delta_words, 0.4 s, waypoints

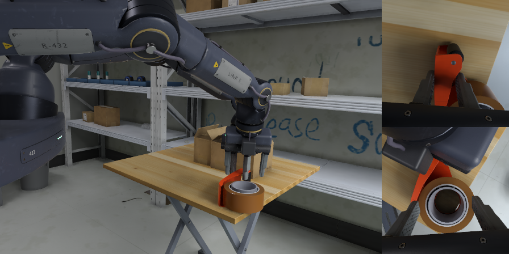R 151 244 734, 3 95 31, 99 0 -11, 79. L 154 288 825, 0 100 0, 79 0 -62, 31. Camera 905, 0 18 98, 100 -3 0

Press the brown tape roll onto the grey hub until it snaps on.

R down 18 tipaway 0 L right 0 tipaway 0 close 31
